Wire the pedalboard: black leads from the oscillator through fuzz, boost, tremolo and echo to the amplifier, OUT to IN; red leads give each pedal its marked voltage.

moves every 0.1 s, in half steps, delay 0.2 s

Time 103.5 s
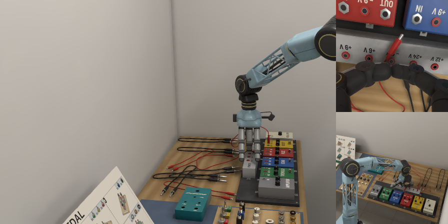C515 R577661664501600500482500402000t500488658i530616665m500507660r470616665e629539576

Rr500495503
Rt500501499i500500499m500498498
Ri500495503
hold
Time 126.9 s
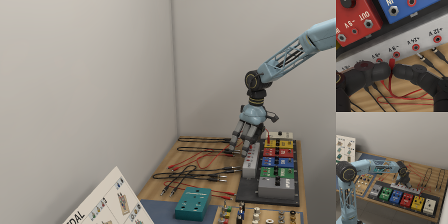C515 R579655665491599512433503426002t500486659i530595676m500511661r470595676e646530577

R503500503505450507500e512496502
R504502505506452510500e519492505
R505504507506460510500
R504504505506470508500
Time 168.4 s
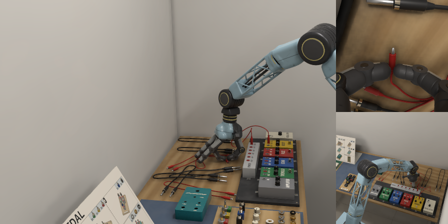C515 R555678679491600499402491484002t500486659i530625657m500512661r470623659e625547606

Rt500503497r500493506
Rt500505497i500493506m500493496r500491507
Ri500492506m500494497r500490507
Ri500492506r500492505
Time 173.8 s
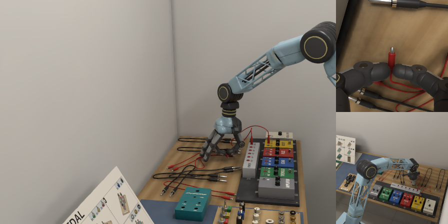C515 R555672680492600499402492484003t500485658i530598675m500511660r470598676e626546605

R503524501r500500499
R502516499t500502499m500497499
R500506500t500499500m500500501r500501500
Rm500501500r500500501
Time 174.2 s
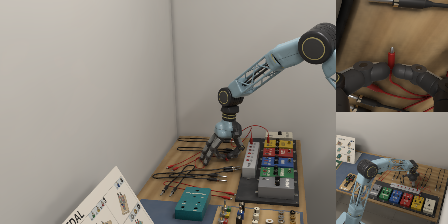C515 R555677680492600499402492484003t500485658i530597676m500511660r470598676e625547606

hold
R500502500t500498500m500502499
Rt500499500
Rm500501500
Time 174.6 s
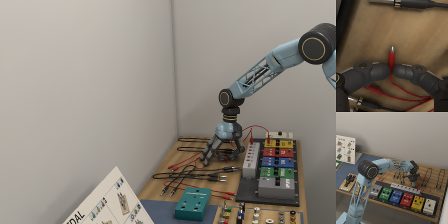C515 R555678680491600499402491484004t500485658i530598675m500511661r470599675e625547607

Rr500499500
hold
hold
hold
Rt500502500i500527482m500498500r500527481
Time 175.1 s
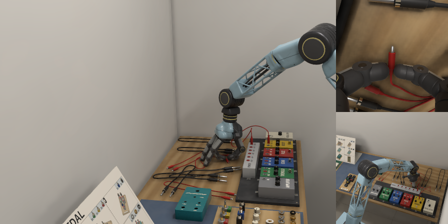C515 R555678680491600499402491484006t500484658i530598675m500513660r470598676e625547607

Rt500505500m500495500
hold
Rt500500499m500495500
Rt500501498i500502499m500497497r500502499
Rt500503497i500495505m500494496r500496504
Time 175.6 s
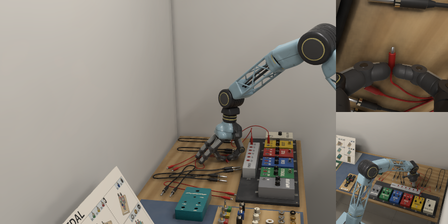C515 R555678680491600499402491484002t500486659i530622659m500511661r470622659e625547607

Ri500493506r500493506
Rt500505498i500491507r500493506
Ri500492506r500492506
Ri500492506r500492506
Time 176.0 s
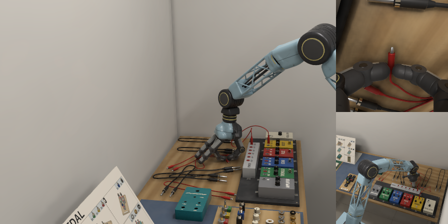C515 R555678680492600499402492484003t500485658i530620661m500511661r470621660e625548606

R500498500i500492505r500492506
R500492500i500492505r500492505
R500486500i500492505r500492505
R500474500i500492505r500493504e502496488
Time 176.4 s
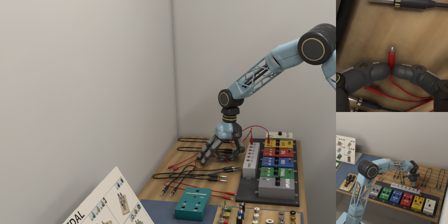C515 R555678680492600499402492484002t500485659i530611668m500511661r470612667e625547606

R500468500i500493504r500493504e504494488
R500478500499500498500e504494494
R500492500
Rt500504497i500498501r500497501
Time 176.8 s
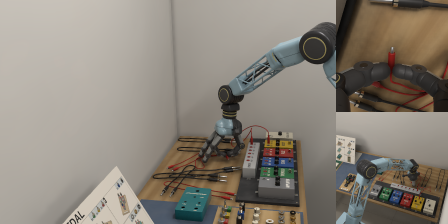C515 R555673680491600499402491484002t500485659i530601674m500511661r470603673e626546604

hold
R500502500r500497501
R498514501i500499500r500496501
R498526501
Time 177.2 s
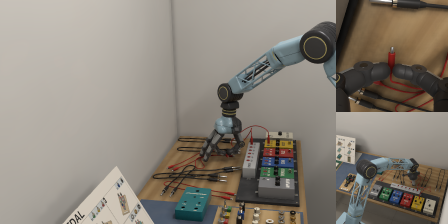C515 R555672679492600499402492484002t500485659i530599675m500511661r470598675e626546604

R500528500
R501522497t500503498i500499500m500495498
Rt500501499m500498499r500501500
R500504500t500499500i500500501m500501500
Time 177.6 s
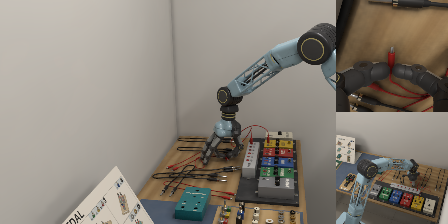C515 R555677680493600499402492484002t500485658i530597675m500511661r470594676e624548606

hold
Rt500498500m500502500
Ri500499500m500502500
Rt500498500i500502499m500502500
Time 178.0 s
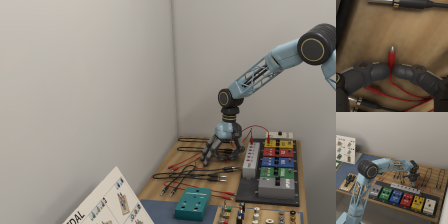C515 R555678679492600499402491484003t500485658i530598675m500511661r470595676e624548606

Rt500499500i500502499
Ri500499500m500501500
hold
Ri500497501
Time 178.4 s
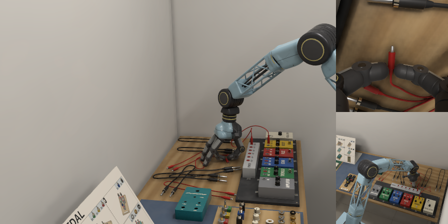C515 R555678679492600499402491484007t500483658i530600675m500513661r470595676e624548606

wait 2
Ri500498500
R499502503
Ri500498501
Ri500497502
Ri500498501
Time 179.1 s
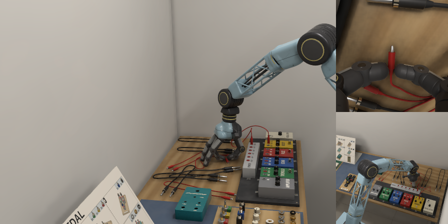C515 R555678680492600499402491484008t500483658i530597675m500514661r470596676e624548606

Rt500504499i500527482m500495499r500529481
Rt500506499m500494499
hold
Rt500501499i500508494m500498498r500508494
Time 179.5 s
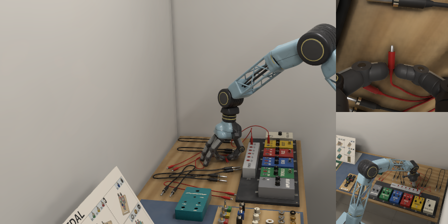C515 R555678680492600499402491484007t500483658i530601673m500513661r470601673e624548606

Rt500502497i500496503m500495496r500496503
Ri500493506r500493506
Rt500504498i500492506m500494497r500493506
Ri500492506r500492506
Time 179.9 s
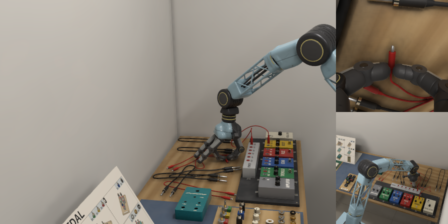C515 R555678680492600499402492484003t500485658i530623658m500511660r470623658e624548606

Ri500492506r500492506
Ri500492505r500492506
R500496500i500492505r500492505
R500488500i500492505r500492505
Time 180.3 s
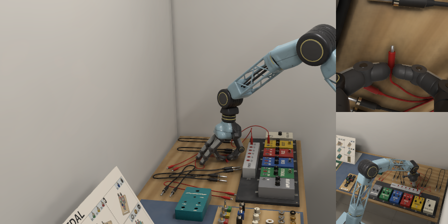C515 R555678680492600499402492484003t500485658i530613666m500511660r470613666e624548606

R500478500i500492505r500495503
R500468500i500492504r500494503
R500472500
R500486500
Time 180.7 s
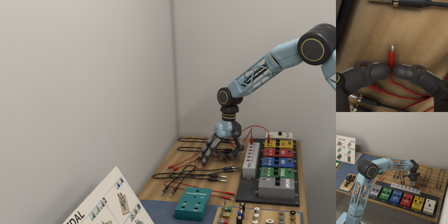C515 R555676680492600499402492484003t500485658i530603672m500511660r470605672e625547606

R500498500i500496502r500496502
hold
hold
R501476497r500497501
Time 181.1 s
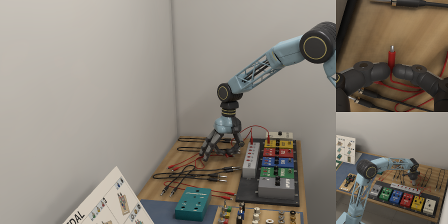C515 R555672680492600499402492484003t500485658i530597675m500511660r470600674e626546605

R502450495501498502500
R506440489507484506500
R508448484513466510500
R509466481516458513500
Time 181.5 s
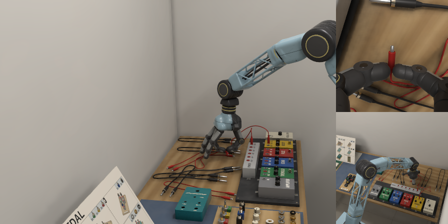C515 R555667679492600499402492483003t500485658i530594677m500511660r470596676e629544604

R511482485517456515500
R509492485515454515500
R510494487512454519500
R510498487510456520500e549480508
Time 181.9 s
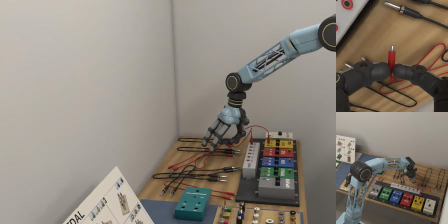C515 R557659676482598506412486454003t500485658i530594677m500511660r470595676e641536600

R510502487508456520500e547486513
R510504487507456521500
R513504490504458520500
R513506490502460521500
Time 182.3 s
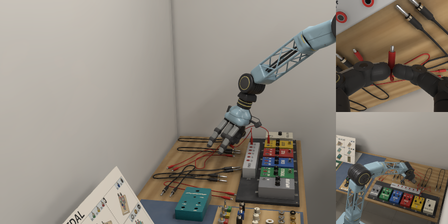C515 R558658673465594505435480426003t500485658i530594677m500511660r470595676e652531601

R512510488500460520500
R510508494499472513500
R504504498499488507500
R499500498
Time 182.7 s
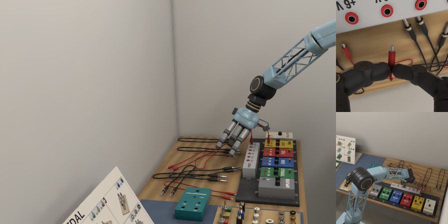C515 R560660670451587495465475410003t500485658i530594677m500511660r470595676e660531608

hold
hold
R510514498500496500500
R522530495499492503500
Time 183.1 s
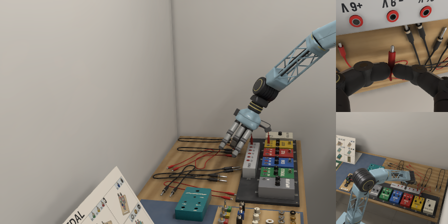C515 R561660669449586491470473408003t500485658i530594677m500511660r470595676e661531610

R526528494499494503500
R525512492e502496495
R519498494500498500500e501494487
R512494497
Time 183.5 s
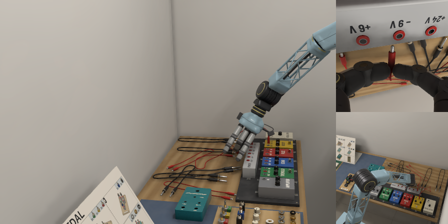C515 R564665669448585489474472407003t500485658i530594677m500511660r470595676e662532613

R510492502
R509490501
R508490499497498493500
R506492500495494483500
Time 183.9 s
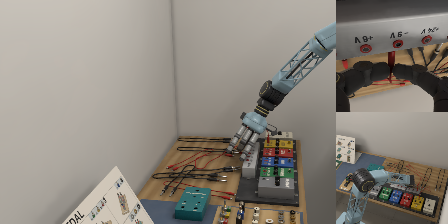C515 R568664668448585489475472407003t500485658i530594677m500511660r470595676e663531610

R503494501491490469500
R498496501489488459500
R494498502487488453500
R494500500486486452500
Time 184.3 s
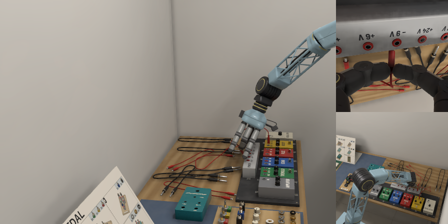C515 R569662668460590484475472407003t500485658i530594677m500511660r470595676e659531610

R496502502487486449500
R496502500487486449500
R496502500488486451500
R496502500486486452500
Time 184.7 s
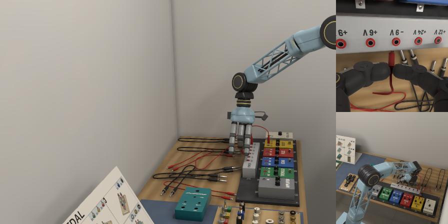C515 R570662668495596472475472407003t500485658i530594677m500511660r470595676e644540615

R496502500490490465500
R497502499496496484500
hold
hold
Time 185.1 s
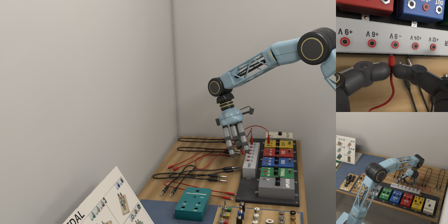C515 R569662668528590466475472407003t500485658i530594677m500511660r470595676e628552621

hold
hold
hold
R492488501504500505500t500505497i500503498m500491495r500502499
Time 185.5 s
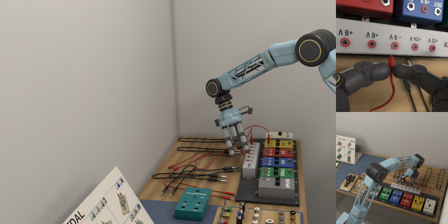C515 R570661668530589465475472407003t500485658i530594677m500511660r470595676e627553621

R486470502512502512500t500510494i500506497m500484491r500505498e516474470
R487444499520502522500t500515491i500505497m500477485r500504498e537448443
R492426497526502530500t500515490i500501500m500476484r500501500e565428432
R505426491526500532500t500516490i500498501r500497501
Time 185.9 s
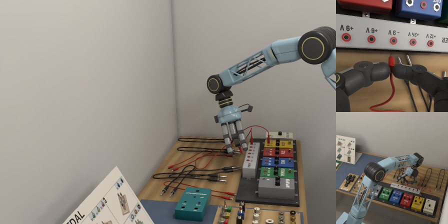C515 R567657668524593470475476406002t500485658i530598675m500511660r470598675e629550618

R517440484526500530500i500497502m500475483
R526458474523500529500i500497501r500497501
R537480465522498528500
R545498462522496526500
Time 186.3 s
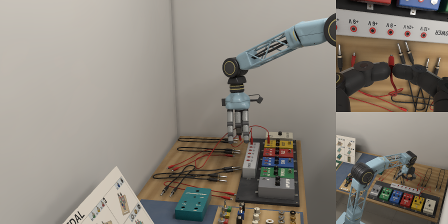C515 R569644666501599489479490403002t500485659i530597675m500511661r470596676e645535604

R536522468515496520500
R522544480509498511500
R508554492504500505500
R503544497
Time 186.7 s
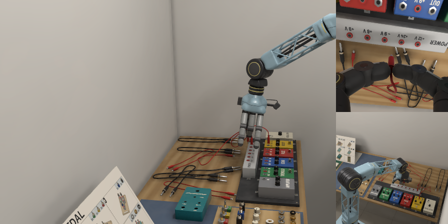C515 R576646659484599502482499402002t500485659i530595676m500511661r470596676e664525591

R502524499
hold
R502500499
hold
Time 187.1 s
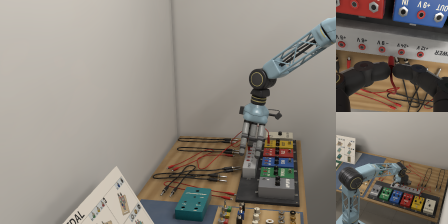C515 R577654659483598503482500402002t500485659i530595676m500511661r470596676e664525592

hold
hold
hold
hold
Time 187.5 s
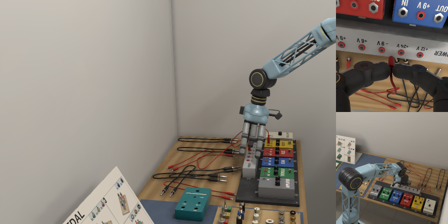C515 R577654658483598503482500402002t500485659i530595676m500511661r470596676e664525592

hold
hold
hold
hold
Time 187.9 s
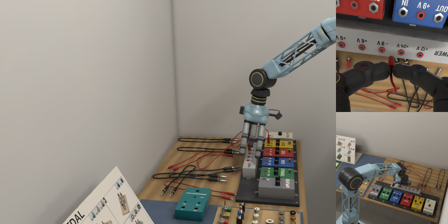C515 R577654658483598503482500402002t500485659i530595676m500511661r470596676e664525592

hold
hold
hold
hold
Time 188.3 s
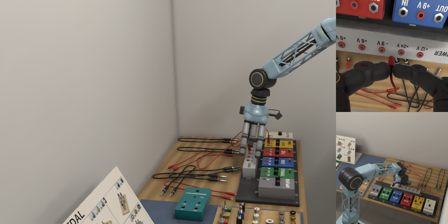C515 R577654658483598503482500402002t500485659i530595676m500511661r470596676e664525592

hold
hold
hold
hold
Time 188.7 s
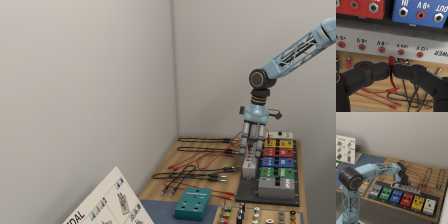C515 R577654658483598503482500402002t500485659i530595676m500511661r470596676e664525592

R501500502
R500500506499500498500
R502502510498500494500
R505504511497500493500
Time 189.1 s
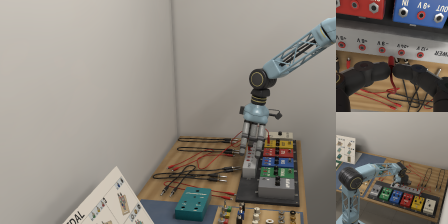C515 R577654659483599503482500402002t500485659i530595676m500511661r470596676e664525592

R503502512498500494500
R502502510498500494500
R502502510498500494500
R505502511498500494500
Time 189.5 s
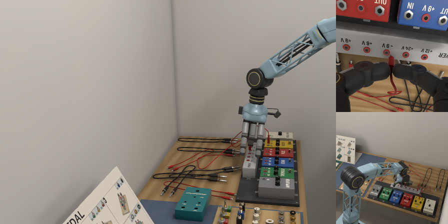C515 R578654661487599501482499402002t500485659i530595676m500511661r470596676e661527594

R504504509498500494500
R502508504
R498510501
R496510500
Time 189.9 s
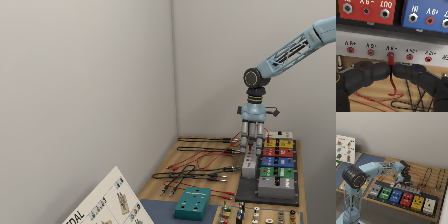C515 R579655663492600499482498402002t500485659i530595676m500511661r470596676e658528596

R494510500
R500500500
hold
hold
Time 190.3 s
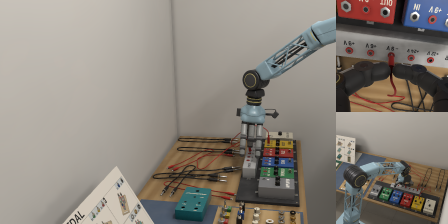C515 R578656663492600500482498402002t500485659i530595676m500511661r470596676e657528597

hold
hold
hold
R502496499
R503492501
